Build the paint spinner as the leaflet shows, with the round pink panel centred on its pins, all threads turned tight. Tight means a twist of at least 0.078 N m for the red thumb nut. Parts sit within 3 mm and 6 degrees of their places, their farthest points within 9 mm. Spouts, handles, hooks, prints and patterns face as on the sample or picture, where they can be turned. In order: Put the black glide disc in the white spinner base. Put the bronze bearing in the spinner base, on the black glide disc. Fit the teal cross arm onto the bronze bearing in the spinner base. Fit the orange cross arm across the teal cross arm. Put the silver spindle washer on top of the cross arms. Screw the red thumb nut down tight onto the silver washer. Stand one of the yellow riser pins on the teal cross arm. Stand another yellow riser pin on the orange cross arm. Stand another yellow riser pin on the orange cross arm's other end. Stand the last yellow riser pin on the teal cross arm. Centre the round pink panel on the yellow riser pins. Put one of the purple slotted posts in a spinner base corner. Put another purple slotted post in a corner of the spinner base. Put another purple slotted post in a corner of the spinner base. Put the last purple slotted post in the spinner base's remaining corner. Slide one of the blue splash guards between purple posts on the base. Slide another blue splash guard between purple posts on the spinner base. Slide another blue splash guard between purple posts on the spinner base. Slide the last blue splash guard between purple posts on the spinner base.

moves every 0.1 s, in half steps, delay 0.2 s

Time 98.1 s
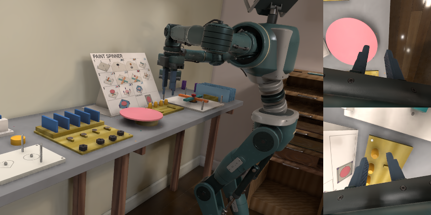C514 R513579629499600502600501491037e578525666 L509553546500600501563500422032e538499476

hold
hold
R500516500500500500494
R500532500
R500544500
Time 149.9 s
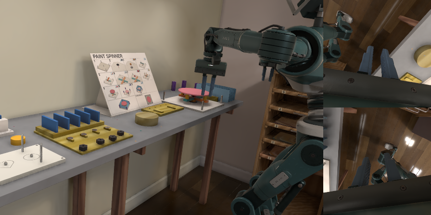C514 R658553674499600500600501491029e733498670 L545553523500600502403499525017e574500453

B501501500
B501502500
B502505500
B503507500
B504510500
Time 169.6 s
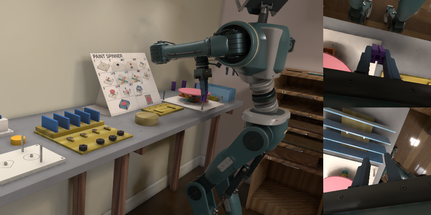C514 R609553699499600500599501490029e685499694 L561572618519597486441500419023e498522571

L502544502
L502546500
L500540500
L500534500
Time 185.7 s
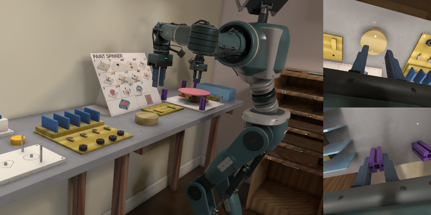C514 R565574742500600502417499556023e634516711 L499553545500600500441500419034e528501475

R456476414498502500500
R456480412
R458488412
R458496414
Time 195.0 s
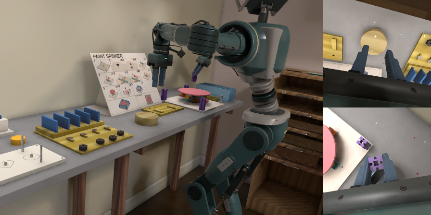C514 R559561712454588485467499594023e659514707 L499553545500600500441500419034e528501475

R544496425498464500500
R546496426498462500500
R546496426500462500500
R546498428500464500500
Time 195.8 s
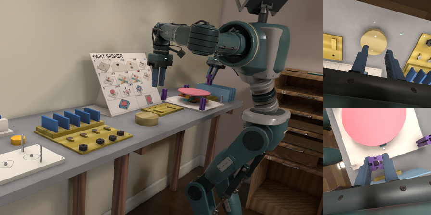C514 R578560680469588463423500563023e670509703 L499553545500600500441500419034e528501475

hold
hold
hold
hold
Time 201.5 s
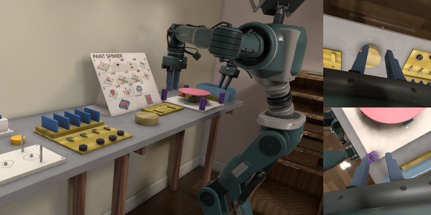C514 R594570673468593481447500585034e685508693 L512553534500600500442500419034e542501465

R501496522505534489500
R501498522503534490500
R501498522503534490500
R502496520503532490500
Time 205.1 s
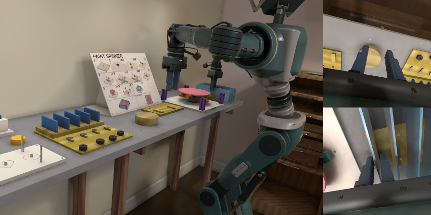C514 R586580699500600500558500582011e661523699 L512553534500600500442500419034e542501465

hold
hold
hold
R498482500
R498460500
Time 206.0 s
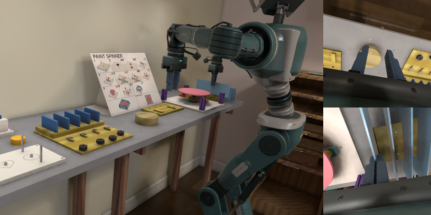C514 R585567698499600500558500582002e660519700 L512553534500600500442500419034e542501465

R439470426
R435482423e415506500
R435488423500502500500e415490498
R435492421e415480494
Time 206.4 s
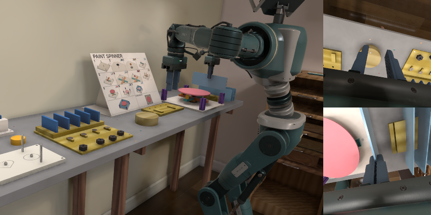C514 R573559683500600500558500582002e644521700 L512553534500600500442500419034e542501465

R434494419e414480488
R436496419e413490480
R436498419e415484476
R437500421e418482471
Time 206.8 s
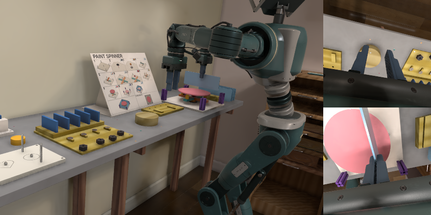C514 R559558666500600500558500581002e625517697 L512553534500600500442500419034e542501465

R437500421
R437502421
R439506420
R441510424500502500500
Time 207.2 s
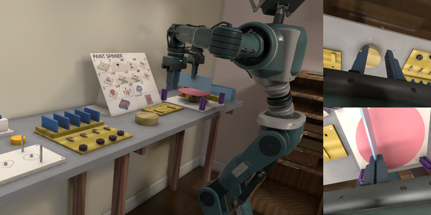C514 R545558648500600501558499581002e606515689 L512553534500600500442500419034e542501465

R458516446
R477520470500500502500
R493514489
hold
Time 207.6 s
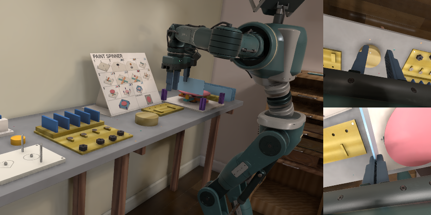C514 R535561636500600501559499581002e595516680 L512553534500600500442500419034e542501465

R500500500
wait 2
R500500502500498500500
R502502502500496498500
R502506502
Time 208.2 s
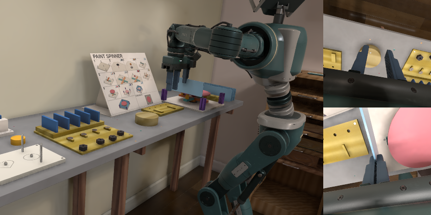C514 R535562636499600501559499581002e595517680 L512553534500600500442500419034e542501465

R500510500
R500512500
R500512500
R500508500
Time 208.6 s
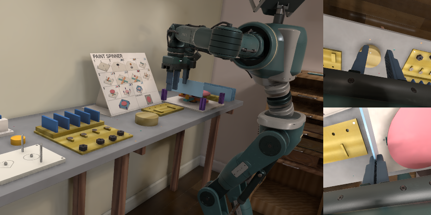C514 R535564636500600501558499582002e595517680 L512553534500600500442500419034e542501465

hold
hold
R500512500
R500526500
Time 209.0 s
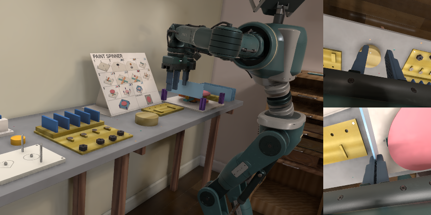C514 R535565636500600501558499582002e595518680 L512553534500600500442500419034e542501465

R500538500
R500542500
R500542500
R500538500
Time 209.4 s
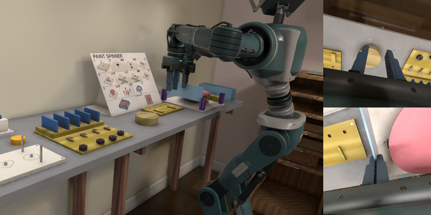C514 R535571636500600501558499582002e596522679 L512553534500600500442500419034e542501465

R500530500
R500520500
R500510500
hold
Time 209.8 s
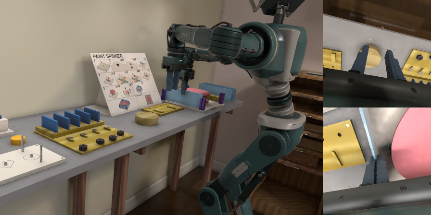C514 R535579636500600501557499582002e597524679 L512553534500600500442500419034e542501465

hold
R500504500498500500522
R500500500
hold
R500494500
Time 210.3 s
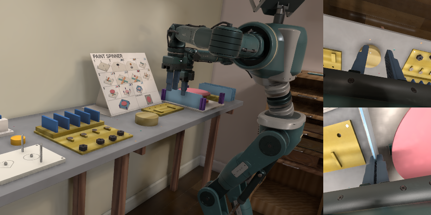C514 R535579636500600501557500582007e597525679 L512553534500600500442500419034e542501465

R500480500
R504466504
R523456522
R543456541
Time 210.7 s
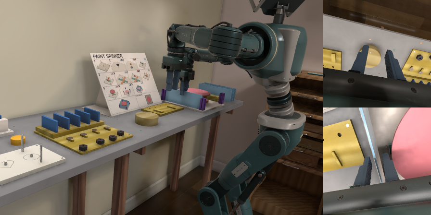C514 R535576636500600500557500582024e597523680 L512553534500600500442500419034e542501465

R559468560
R570484568
R575492572
R575496572
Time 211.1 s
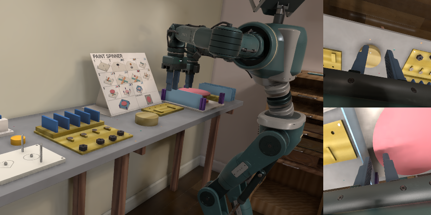C514 R545568646500600500558500582024e610520690 L512553534500600501442500419034e542501465

R575498572
R573498572
R573498572
R573500572
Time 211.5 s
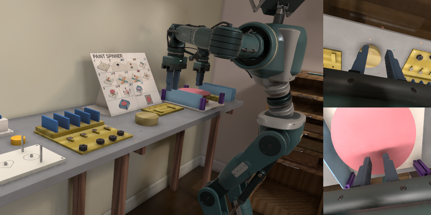C514 R562567662500600500558501582024e630518699 L512553534500600501442500419034e542501465

R572502570502500500500
R572502570
R575502572
R575502572
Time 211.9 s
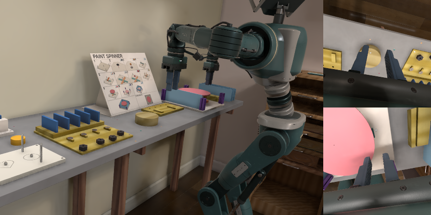C514 R580568679499600500558500582024e652515701 L512553534500600501442500419034e542501465

R573502572
R568502569
R554502552
R536502534
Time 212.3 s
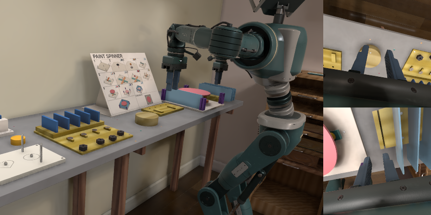C514 R594568693499600500558500582024e671511698 L512553534500600501442500419034e542501465

R518502518
hold
hold
hold
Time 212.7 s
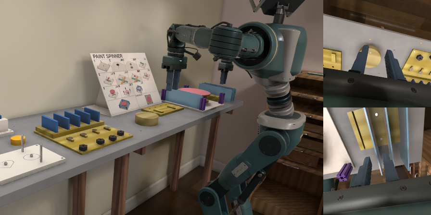C514 R601568700499600500558500582024e676509697 L512553534500600500442500419034e542501465

hold
R485506510500500500490
R470512518
R461518525
R461522527e459512511
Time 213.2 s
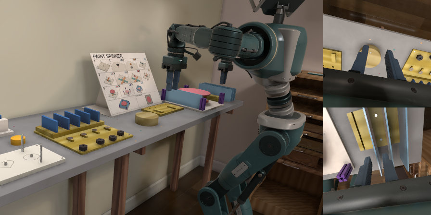C514 R599569701499600500558500582014e673511698 L512553534500600500442500419034e542501465

R470532518e469508508
R483542510
R494538505
R500528500
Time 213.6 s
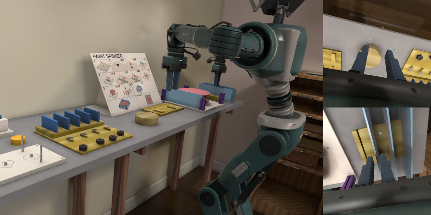C514 R591577706500600500558500582014e666513700 L512553534500600500442500419034e542501465

R500516498
hold
hold
hold
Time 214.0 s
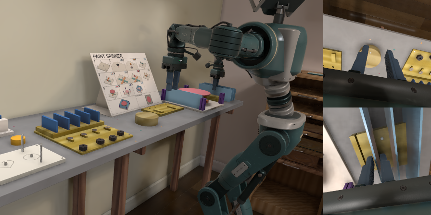C514 R591581706500600500558500582014e665514700 L512553534500600500442500419034e542501465

R500498500500500500486
hold
R500500500
hold
hold
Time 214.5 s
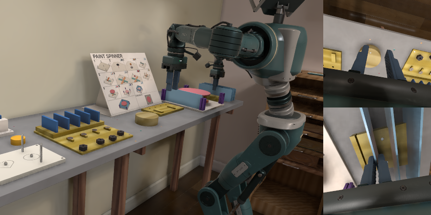C514 R591580706500600500558500582002e665514700 L512553534500600500442500419034e542501465

hold
R500480500
R500456500
R494430499500494500500
R485418494500488500500
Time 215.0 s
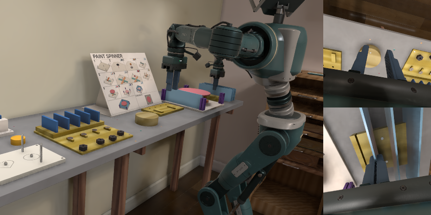C514 R591577706500600500558500582002e666513700 L512553535500600500442500419034e542501465

R468436486500478500500
R453462479500466500500
R447480478500462500500
R447486476500462500500
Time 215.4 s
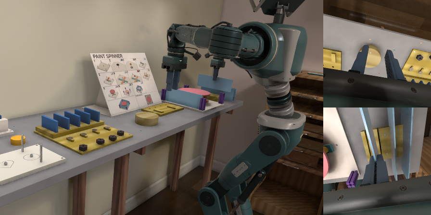C514 R586563704500600500546500589002e660511701 L512553534500600500442500419034e542501465

R445488476500462500500
R445490476500462500500
R445492476500462500500
R445492476500462500500
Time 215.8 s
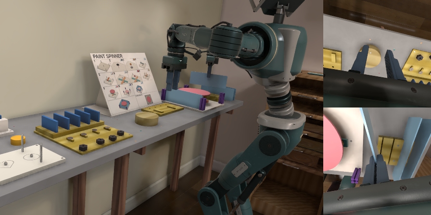C514 R574560699500600500519500598002e647512702 L512553534500600500442500419034e542501465

R445494476500464502500
R447496476500464502500
R447496476500462500500e447490492
R445496476500462500500e442492488
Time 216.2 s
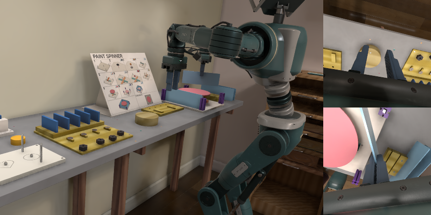C514 R562558693500600501490499600002e635513701 L512553534500600500442500419034e542501465

R445496476500462500500e446496486
R447498476500462500500
R445500476500462502500
R445500476500462502500
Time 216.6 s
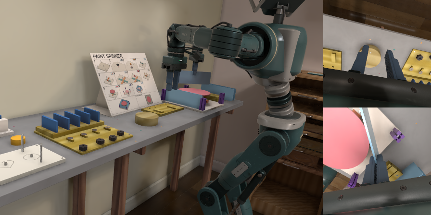C514 R550558688500600501462499592002e623511698 L512553534500600500442500419034e542501465

R445502476500462500500
R445502476500464500500
R447504476500464502500
R449508478500464502500
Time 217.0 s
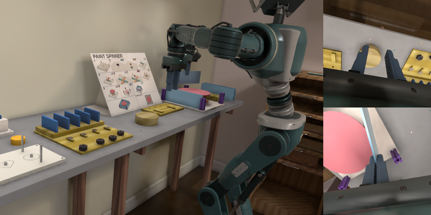C514 R538558683500600501437499577002e610510692 L512553534500600500442500419034e542501465

R462516484500472500500
R477520491500484500500
R491514495
R498506498500498500500
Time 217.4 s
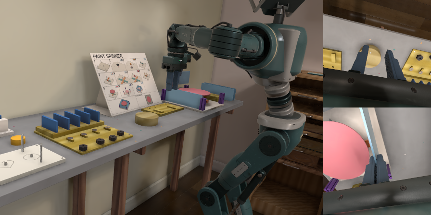C514 R528560679500600501421499561002e603511687 L512553534500600500442500419034e542501465

hold
R500500500
hold
R502500500500498500500
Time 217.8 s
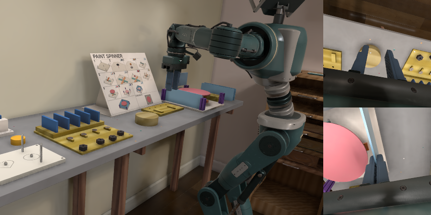C514 R528562679500600501419499559002e602511687 L512553534500600500442500419034e542501465

R502500500500496500500
R500506500500496500500
R500512500
R500514500
R500512500
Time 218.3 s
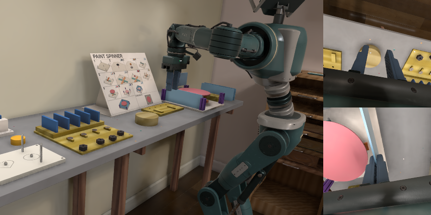C514 R528563679500600501418499557002e602512687 L512553534500600500442500419034e542501465

hold
hold
hold
R500512500
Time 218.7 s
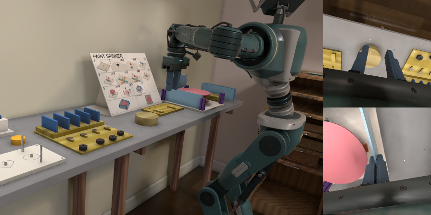C514 R528565679500600501418499557002e603513687 L512553534500600500442500419034e542501465

R500526500
R500538500
R500542500
R500542500
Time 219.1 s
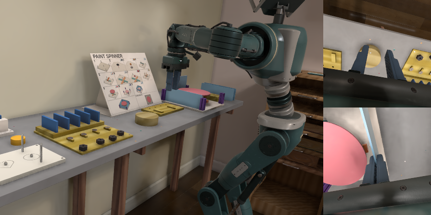C514 R528568679500600501418499557002e603515687 L512553534500600500442500419034e542501465

R500540500
R500530500
R500520500
hold
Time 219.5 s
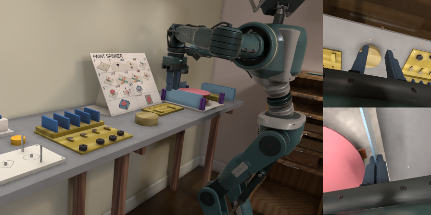C514 R528577679500600501418499557002e603519686 L512553534500600500442500419034e542501465

hold
R502506500500500500500
hold
hold
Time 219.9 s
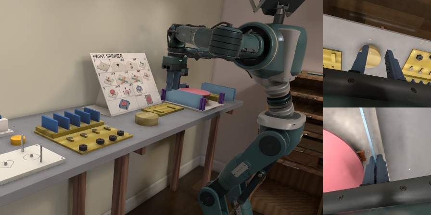C514 R528578679499600501418499557002e603519686 L512553534500600501442500419034e542501465

R500502500500500500522
R500500500
hold
R500496500
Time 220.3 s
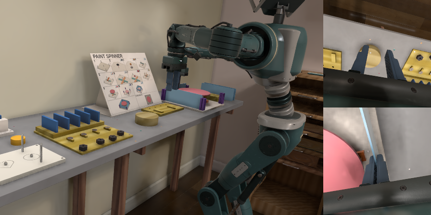C514 R528579679499600502418498557012e603519686 L512553534500600500442500419034e542501465

R500480500
R504462502500502500500
R521456508500512500500
R540458516500524500500
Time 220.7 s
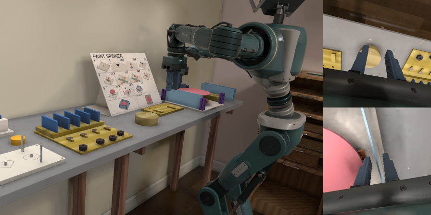C514 R528574679499600502418498558024e603517687 L512553534500600500442500419034e542501465

R555472522500532500500
R561486523500536498500
R565494523500538498500
R563494523500538500500
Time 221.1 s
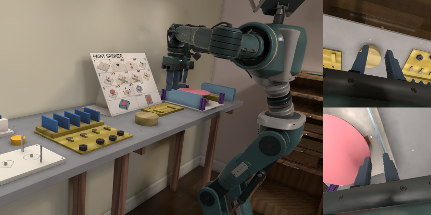C514 R539568683499600502433498574024e614515693 L512553534500600501442500419034e542501465

R563496523500536500500
R563498523498536500500
R563500523498536500500
R563500523500536498500
